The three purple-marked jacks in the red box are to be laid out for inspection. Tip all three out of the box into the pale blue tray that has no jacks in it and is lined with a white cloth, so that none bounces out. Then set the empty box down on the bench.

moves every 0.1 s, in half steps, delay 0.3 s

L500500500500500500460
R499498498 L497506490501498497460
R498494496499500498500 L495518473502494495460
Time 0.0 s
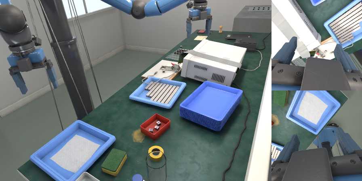C532 R411575389500600500402500481094e366535452 L576577501500600500402500481094e501539519

R495492494496502497500 L490534454502490490500
R493492490 L485548434502486486460
R494490487496502497500 L479554423501484484460
R493488486496502497500 L477554422498484483468
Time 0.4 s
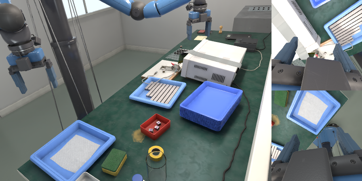C532 R411574388501600499402501481094e366534452 L575580497503600501402503478083e500540518

R492488488496502497500 L473552424496484484500
R493486490496502497500 L469550426496486484500
R494486492496502497500 L465550426496486482500
R495488489496502497500 L461550428493486481500
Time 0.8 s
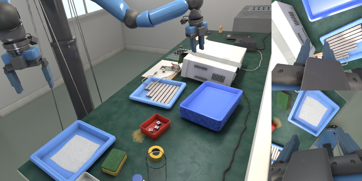C532 R409572385502600497402502483094e365535451 L571592480515599502407515467029e491548511

R494488487496502497500 L457546428491488482500
R492488488496502497500 L452544428489488483500
R493488490495502498500 L447542430487488482500
R493488490495502498500 L444540434485490483500
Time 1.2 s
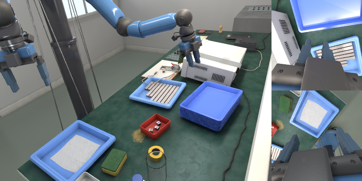C532 R408569383504600494401503484094e364535451 L563603463528596500414525456030e480556505

R493486490496502497500 L440538434483490484500
R491486491496502497500 L436536436483492484500
R493488490496502497500 L434534439481494485500
R493488490496502497500 L430532441478494487500
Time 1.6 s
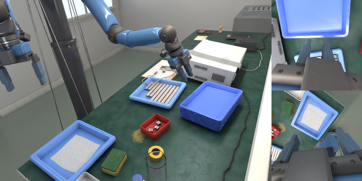C532 R406567380506599490401505486094e363535450 L551612448540591494422531446030e468564503

R493486490496502497500 L426530446477494489500
R491488491496502497500 L422526447475496490500
R491488491496502497500 L419524451476498492500
R491488491495502498500 L415522455474498493500
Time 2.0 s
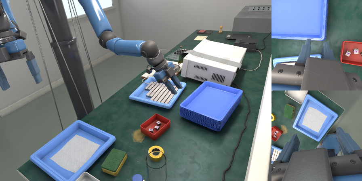C532 R405564378508599487401506487094e361535449 L535620434551584483428530437030e455571505

R493486490495502498500 L412520459472500494500
R494486492496502497500 L410516463471502496500
R491486491496502497500 L408514468470504499500
R491488491496502497500 L405514472470506502500
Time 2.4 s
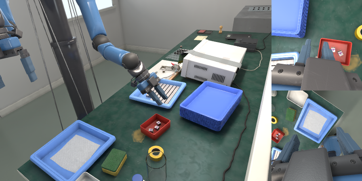C532 R403561376509598484401508488094e360535449 L517625424556576468432521430030e444576510

R492488493497502499500 L416510480475506504500
R495490494497502499500 L436506488481504503500
L462504492487502502500
L485502496
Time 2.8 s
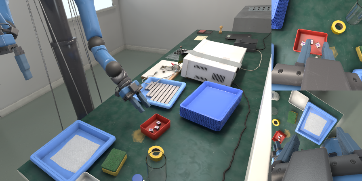C532 R401558374511598481401509490094e359535448 L496629417555567451430506429030e434580518

R500500500
hold
hold
hold
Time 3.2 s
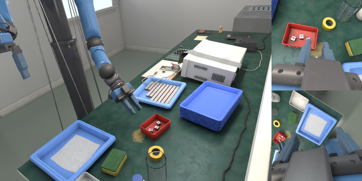C532 R401558373511597480401509490094e359535448 L489629415554564445429500430030e431581522

hold
R499498503
hold
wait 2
R500504500 L501506502
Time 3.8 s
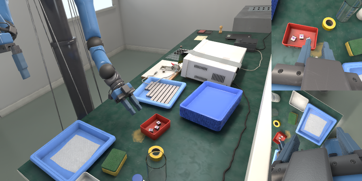C532 R400557373511597480401509490094e359535448 L489629415554564445429500430030e431581522

R500518500e500520500 L501520502e500518500
R498536501e500538500 L500534500e500536500
R500542500e500544500 L500540500e500544500
R501536497e502538499 L499536498e500542500
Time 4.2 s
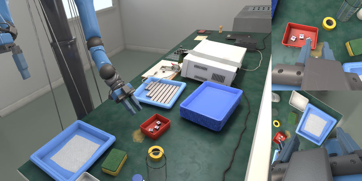C532 R401558373511597480401509490094e359535448 L489630415554564445429500430030e431581522

R500524500e502528499 L500524500e500530500
hold
hold
hold
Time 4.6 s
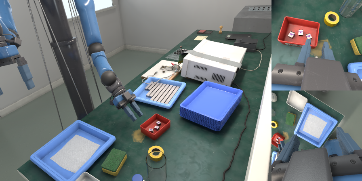C532 R401567373511597480401509490094e359543448 L489639415554564445429500430030e431590522

hold
hold
L511504486
L522510473500502500500
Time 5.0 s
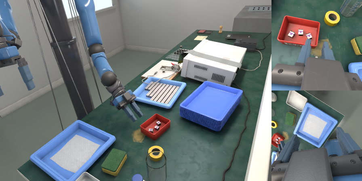C532 R400567373511597480401509490094e359545448 L489639416554564445429500430030e431591522

L531520464
L536530460
L529534468
L517534480
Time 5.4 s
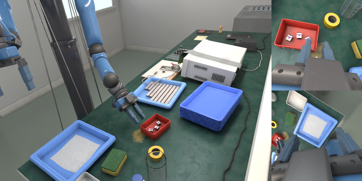C532 R400567373511597480401509490094e359545448 L493641411553564445428500431030e433590519

L509524491
L504512496
L502506499
hold
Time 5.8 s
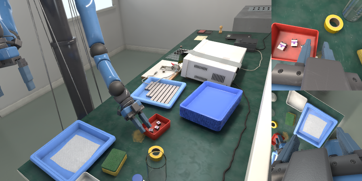C532 R401568373511597480401509490094e359545448 L498648405553564445428500431030e438587509

hold
L500500500501500502470
hold
hold
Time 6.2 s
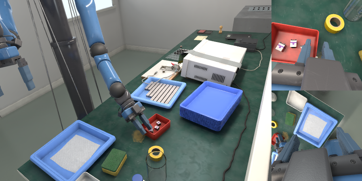C532 R400567373511597480401509490094e359545448 L499649405553564445428500431030e438586507

hold
hold
hold
L500496500
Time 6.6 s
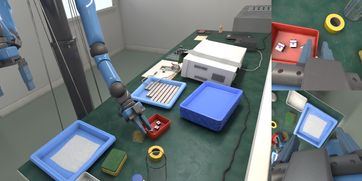C532 R400567373511597480401509490094e359545448 L499650405553565445428500431019e438586507

L501484502
L501466502
L501448502
L500438500
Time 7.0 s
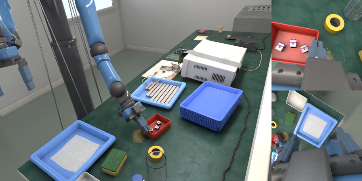C532 R400567373511597480401509490094e359545448 L499649405553565445428500431002e438586507

L500448500
L500462500
L500480500
L500492500
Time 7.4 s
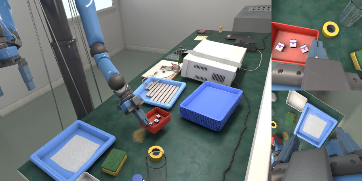C532 R400567373511597480401509490094e359545448 L499638405553565445428499431002e437587510

hold
hold
L485496496
L466494490500500504500
L437490482498498510500
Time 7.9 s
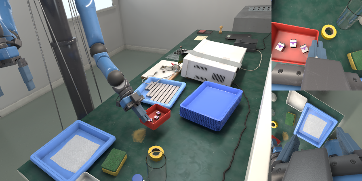C532 R400568373511597480401509490094e359545448 L499634405553565445428500431002e437588510

L413484474496496513500
L401484472496498513500
L400484470496498513500
L400484470496496515500
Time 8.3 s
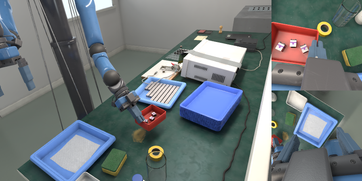C532 R401567373511597480401509490094e359545448 L491633403551566445429496430002e435588510

L402482471497496517500
L402482471496498518500
L402482469496498518500
L400482470496496518500
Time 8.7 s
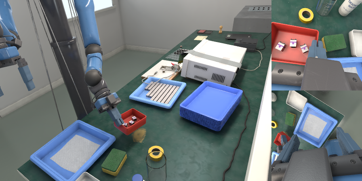C532 R400567373511597480401509490094e359545448 L469629396545570444432487428002e430587508

L400480470495496521500
L400480470494496523500
L402480469494496523500
L402480469495496525500
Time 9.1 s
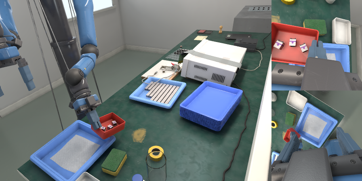C532 R401567373511597480401509490094e359545448 L447626389537573443436475427002e426586503

L402478469494496528500
L403476468493494530500
L409476470492494533500
L419478473490494534500
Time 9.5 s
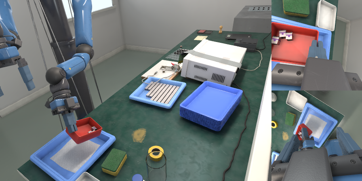C532 R400567373511597480401509490094e359545448 L425622383525577441445461426002e420582496

L436482479490492534500
L451484482492492533500
L464486487492494533500
L479494490490494534500
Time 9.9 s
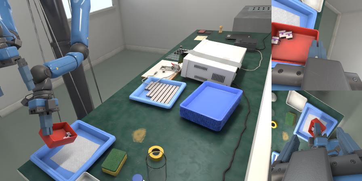C532 R400568373511597480401509490094e359545448 L405617376509577437461445427002e416579491

L493502495490494534500
L506510499490494534500
L517518503493492535500
L527522504493492535500
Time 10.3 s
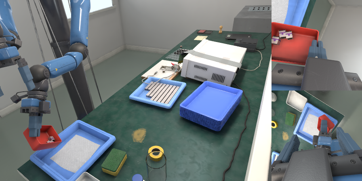C532 R400567373511597480401509490094e359545448 L396614372493573432481432429002e416579491

L535524507490494534500
L538530508490494534500
L537530511492492533500
L537526511492492533500
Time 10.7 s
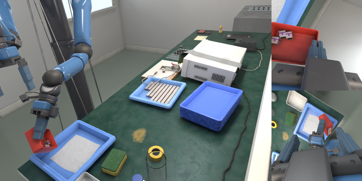C532 R400567373511597480401509490094e359545448 L399618372479565427504426433002e421582495

L537524511492492533500
L534516510491492531500
L531510509491494531500
L529506508494494528500
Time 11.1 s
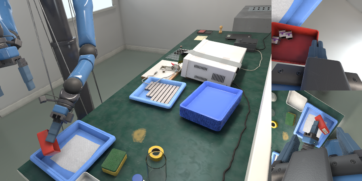C532 R400567373511597480401509490094e359545448 L408624374468553421527426439002e426584500

L524504508494494523500
L520506508495496521500
L519506506495496521500
L517506507495496521500
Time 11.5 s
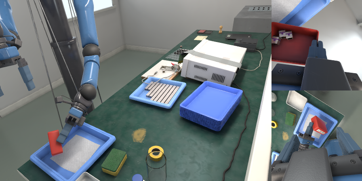C532 R400567373511597480401509490094e359545448 L415627376461540417547431445002e429585502

L517506507496496518500
L517504507496496518500
L517504507495496521500
L517504507495496521500
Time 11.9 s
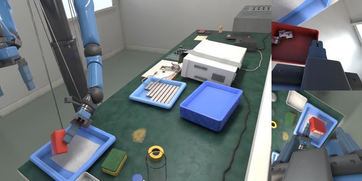C532 R400567373511597480401509490094e359545448 L420629378459530414560437450002e431585503

L517504507496496518500
L515506508496496518500
L513508507496496518500
L509506504496498513500
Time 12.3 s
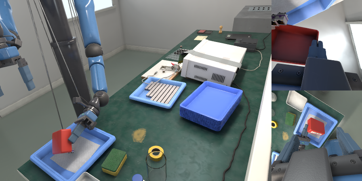C532 R400567373511597480401509490094e359545448 L423630379458520412570445454002e433585502

L508502503497498508500
hold
hold
hold
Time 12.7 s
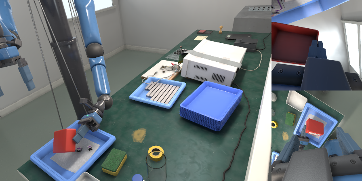C532 R400567373511597480401509490094e359545448 L426632380458512410577453457002e435584500

L492492497502502495500
L484484495504504485500
L476468492507506474500
L470456490509508469500
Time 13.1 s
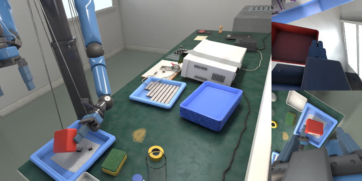C532 R400567373511597480401509490094e359545448 L427632381458512410578454458002e435584500

L470448490508508467500
L470448490508508467500
L480454492507508465500
L490464494509508464500
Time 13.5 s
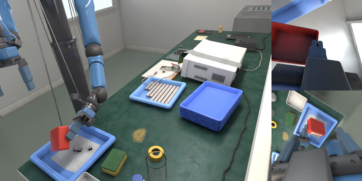C532 R400567373511597480401509490094e359545448 L421624378457525413565441451002e432586504

L504478500510506466500
L515486504510506466500
L528490506509508464500
L537490511507508465500
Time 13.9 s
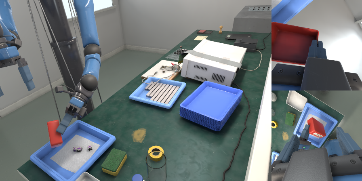C532 R400567373511597480401509490094e359545448 L418615377461541418544430444002e430586505

L546492515508508467500
L553494516510508466500
L563496518509508464500
L568496520509506464500
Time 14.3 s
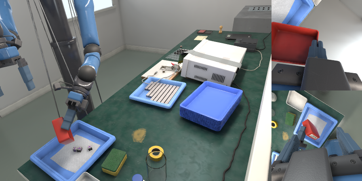C532 R400567373511597480401509490094e359545448 L425613379470556423521425438002e430586503

L572500522510506466500
L574502523510508466500
L580506525507508465500
L582508526507506465500
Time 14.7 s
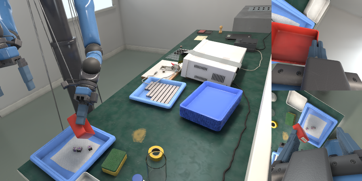C532 R400568373511597480401509490094e359545448 L437612382481566428500426433002e433585502

L583512528510506466500
L584514529510508466500
L582516530509508464500
L580520529509506464500
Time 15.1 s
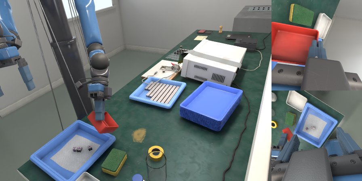C532 R400567373511597480401509490094e359545448 L457614388498574433474435428002e435585503

L576522527509506464500
L573522526509508464500
L569524526509508464500
L564528526507506465500
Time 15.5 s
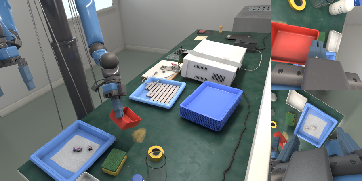C532 R400567373511597480401509490094e359545448 L475618395515577438454450426002e438585504

L556530523507506465500
L547534521510506466500
L537542520510506466500
L529552517508508467500
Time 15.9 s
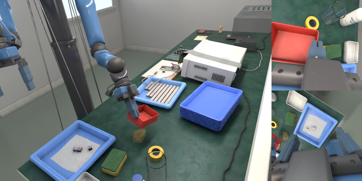C532 R400567373511597480401509490094e359545448 L490624400532575442439469427002e439586507

L517552512506506472500
L506546508505504479500
L500538504502502486500
L499532503500502491500
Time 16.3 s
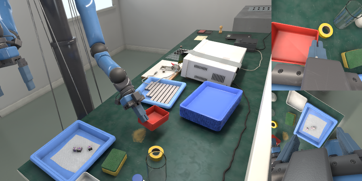C532 R400567373511597480401509490094e359545448 L498633404546569444430489429002e438587509

L499528503
L501526502502500499500
L500524500
L498522501
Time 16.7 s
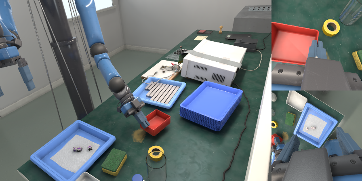C532 R400567373511597480401509490094e359545448 L499643405552564444428499431002e438587509

L498516501
L500508500
L500502500
hold
